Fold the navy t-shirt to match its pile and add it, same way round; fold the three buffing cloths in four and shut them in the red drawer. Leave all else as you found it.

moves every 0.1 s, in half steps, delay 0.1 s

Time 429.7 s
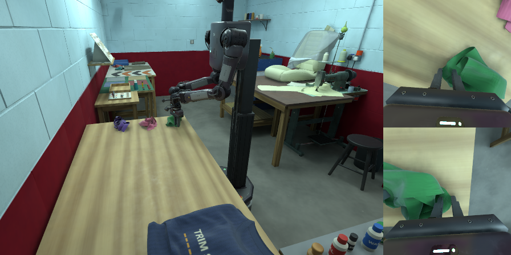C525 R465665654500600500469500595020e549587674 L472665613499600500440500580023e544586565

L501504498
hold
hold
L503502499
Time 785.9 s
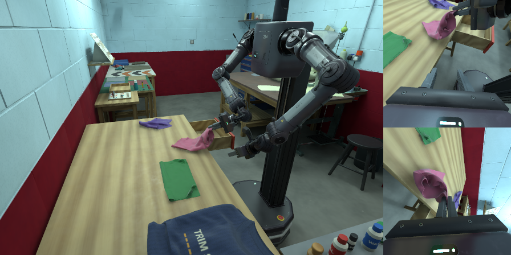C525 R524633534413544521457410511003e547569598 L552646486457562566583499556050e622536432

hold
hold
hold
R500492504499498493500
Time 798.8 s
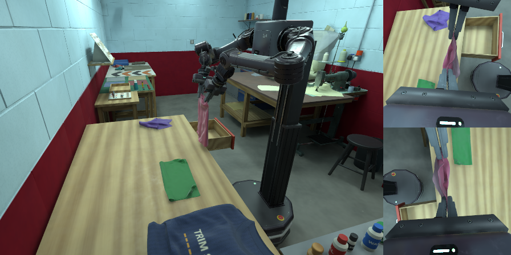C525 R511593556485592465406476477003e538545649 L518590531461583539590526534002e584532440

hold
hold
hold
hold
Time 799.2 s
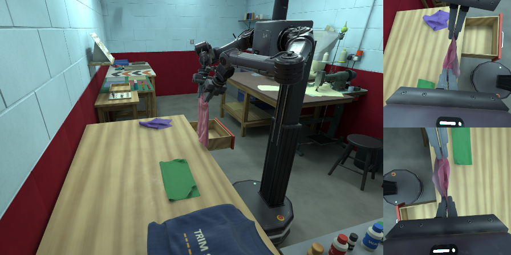C525 R511593556485592465406476477003e538545649 L518590531461583539590526534002e584532440

hold
hold
hold
hold
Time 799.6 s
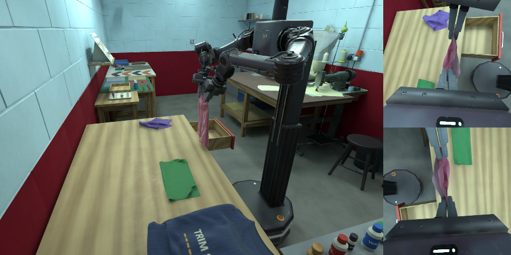C525 R511593556485592465406476477003e538545649 L518590531461583539590526534002e584532440

hold
hold
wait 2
B499498500
B498492501
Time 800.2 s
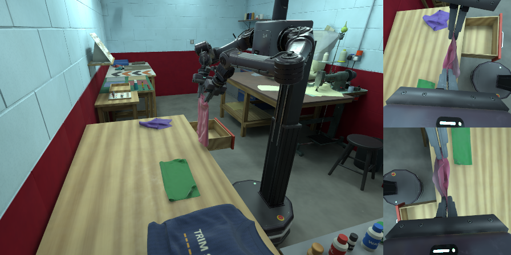C525 R511593556485592465406476477003e538545649 L518590531461583539590526534002e584532440

B496483502
B493474503
B490465504
B488457504
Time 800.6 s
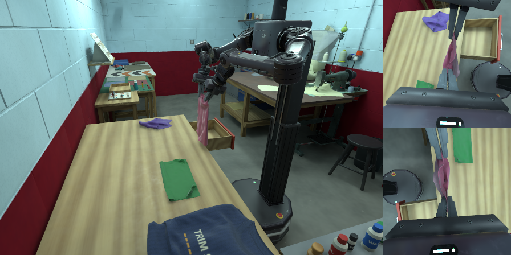C525 R511593561485593465406476476003e538545656 L519590536461583539590526535002e585532447

B487450505
B485446506
B484442507
B484440506
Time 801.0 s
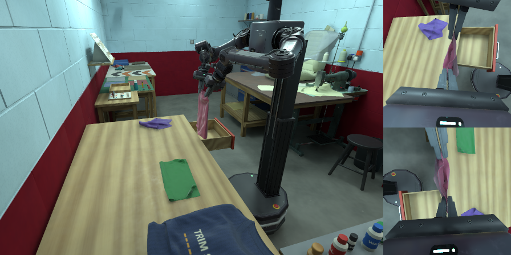C525 R513593582486592464406476475003e538545676 L520590558460583538590526536002e588532469

B484439506
B484441506
B484443507
R503498499 B486446506
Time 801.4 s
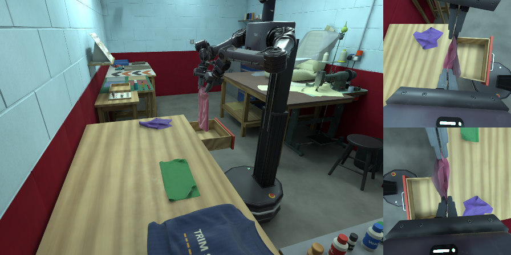C525 R513593608486592464407476473003e536545702 L521590583460583538589526538002e591532495

B487451505
B488457505
B490465504
B493473503
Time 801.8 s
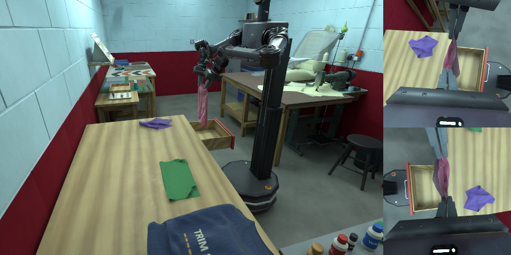C525 R513593629487592464407476471003e535545723 L522590605459584537588526539002e593532518

B496483502
B498492501
hold
hold
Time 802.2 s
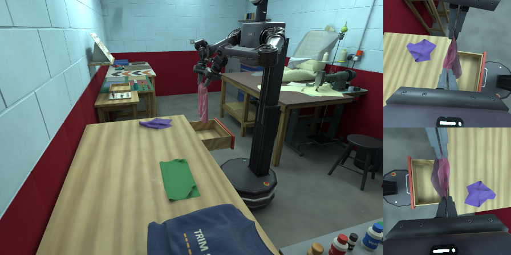C525 R513593637487592464408476471003e534545731 L522590613459584536588526540002e594532526

hold
L503498504500500500500
hold
L503498504
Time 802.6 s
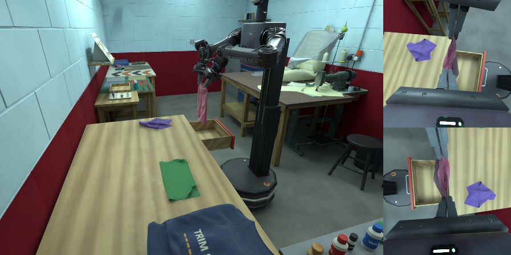C525 R514593636487592464408476471003e534545731 L522590612459583537588526540002e594532526

hold
hold
hold
hold
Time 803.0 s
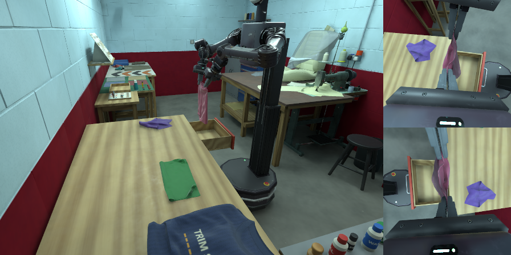C525 R514593636487592464408476471003e534545731 L522590612459583537588526540002e594532526

hold
hold
hold
hold
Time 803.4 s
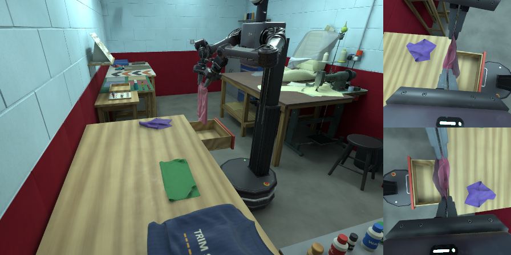C525 R514593636487592464408476471003e534545731 L522590612459583537588526540002e594532526

hold
hold
hold
hold
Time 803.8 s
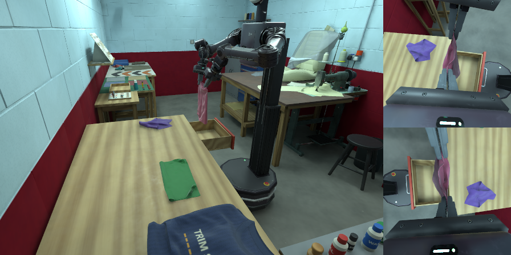C525 R514593636487592464408476471003e534545731 L522590612459583537588526540002e594532526

hold
R508502502 L508504502
R515510501e501494507 L513510501
R526520503500502500500e501490514 L525518500500502500500
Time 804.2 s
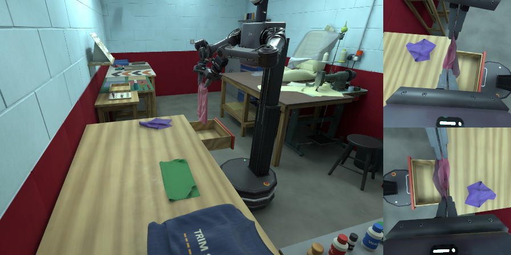C525 R514594636487592464408476471003e535545731 L523591612459583537588526540002e594532526

R536528506499504502500e504490518 L534528500499504502500
R546538507499504502500e506490519 L543540501499504502500
R552544508501506503500e505490516 L550544500501504503500
R554546509501506503500e508502514 L550546500501506503500
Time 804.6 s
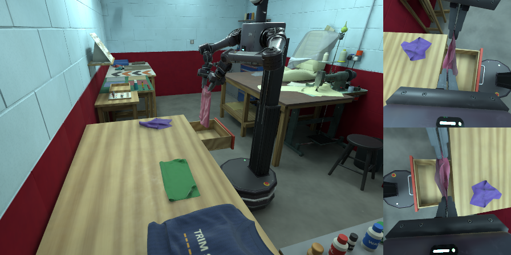C525 R522601637485592464407475474003e536543735 L530598612459583538589527537002e599534524

R552544510500506500500e516514513 L548544504499506502500
R545542513 L545540506
R542540514 L543538510
R543536517e525526516 L544536511
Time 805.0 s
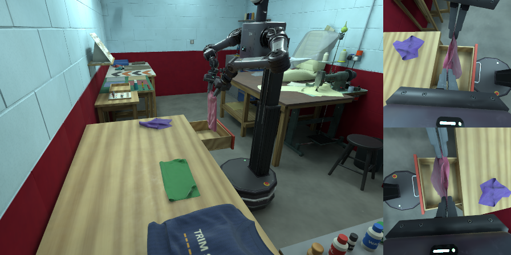C525 R533611639484592464406474477003e539545738 L540608614460583539590527534002e607537523

R543532517501500503500e525522516 L543532510
R540530515 L541530509
R534530512 L535530508
R525530509 L525530505
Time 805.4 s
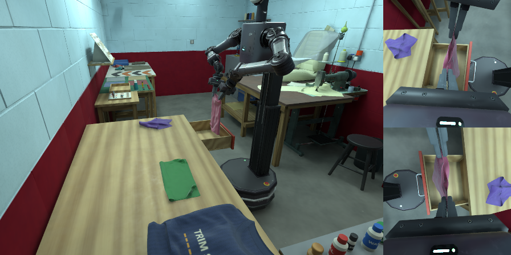C525 R542618642483592464406473477003e544549742 L549615616460583539590527534002e612540523

R512530507 L515530501
R498530504 L501528498
R487528499 L487526495
R475526495 L475526491
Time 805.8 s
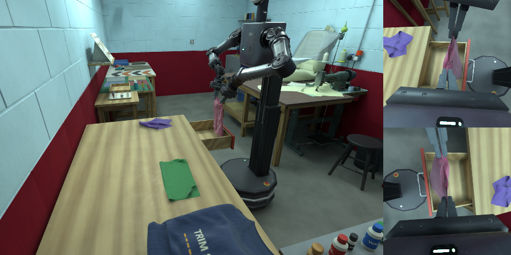C525 R543624642483592464406473477003e547551743 L551621617460583539590527534002e614542523

R467526493 L467526489
R461528492501500498500 L461528488500500500500
R457530490 L458530486
R453530490 L456530485499500497500
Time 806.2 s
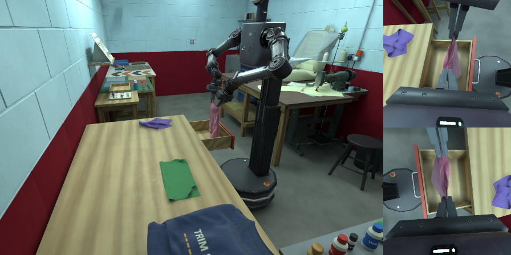C525 R536631640484592465406474477003e546552741 L543628615460583540590527534002e611545525

R453530490501500498500 L454528484
R456528489 L456528485499500497500e467506514
R459528491501500498500 L460530485e467506514
R463528493502500496500 L464528487499500497500
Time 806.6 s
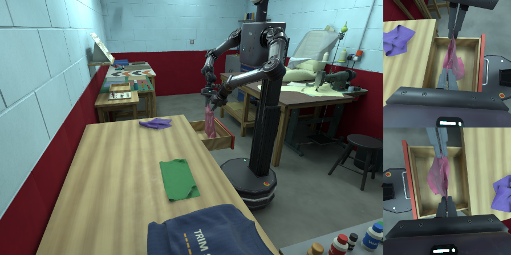C525 R526637637485592465406476477003e544554737 L534634612462583540591525534002e605547528

R467526493 L467526489499500497500
R473522494501498498500 L474522490499500497500
R479518497 L480516491
R485512499503500499500 L485510494
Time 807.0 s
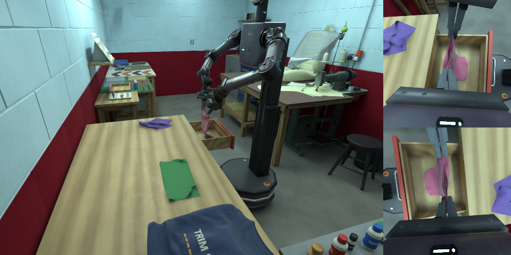C525 R520643635487593465406478476003e543556732 L527640610464584541591523533002e600550531

R490506501 L491506495501500498500
R496502503
hold
hold
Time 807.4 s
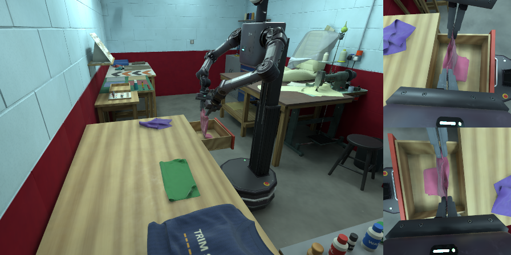C525 R518644635487593466405478476003e542557730 L526642609465584542592522533002e599550532

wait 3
R497502501501500498500 L497500496
R493506501 L493504496498500499500
R488510498501500498500 L485510494496500498500
R482516495501500498500 L480516491497500496500
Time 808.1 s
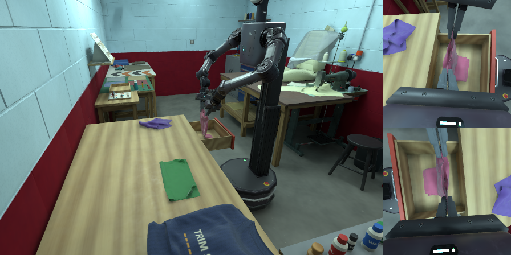C525 R518645635488593466405479476003e542557729 L525642609465584542592522533002e598551532

R474524493502500496500 L475522488497500496500
R471528491502500496500 L470528488496500495500
R469532490502500496500 L468532487496500495500
R469534490503500495500 L467534486497500494500
